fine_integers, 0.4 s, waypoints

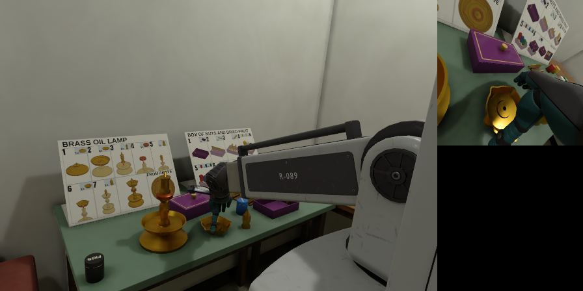R 648 -48 30, 0 0 -100, 83 -55 0, 93, tips 15 -22 117, 21 117 111, 4 119 114, -12 118 112, -29 113 90. Base. Camera -84 381 493, 84 -49 -22, -49 -87 6
64823,-4770,3034,-27670,-14875,-9,9310,1531,-2239,11659,2110,11661,11123,402,11870,11440,-1234,11805,11152,-2864,11310,8954,0,0,0

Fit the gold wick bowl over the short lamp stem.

64774,-4835,1661,-27671,-14879,-12,9310,1526,-1935,11700,2112,11148,11469,402,11365,11793,-1234,11353,11456,-2864,10911,9304,11,-12,-1
